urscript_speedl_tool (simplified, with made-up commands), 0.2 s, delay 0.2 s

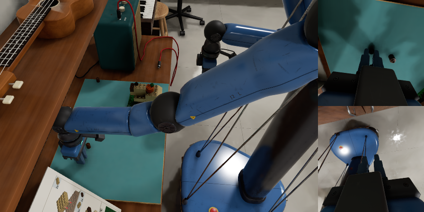R 200 702 761, -1 100 0, 8 0 100, 18. L -264 780 428, 0 100 0, 13 0 99, 13. Base. Camera 1510, 1 76 65, 100 -1 0

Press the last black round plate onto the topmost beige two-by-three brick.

right: speedl(in_tool([0.000, 0.000, 0.000, 0.00, 0.00, 0.00]), a=5)
right: rq_move(206)
left: speedl(in_tool([0.000, 0.000, 0.000, 0.00, 0.00, 0.00]), a=5)
left: rq_move(221)
set_base([0.000, 0.000, 0.00])
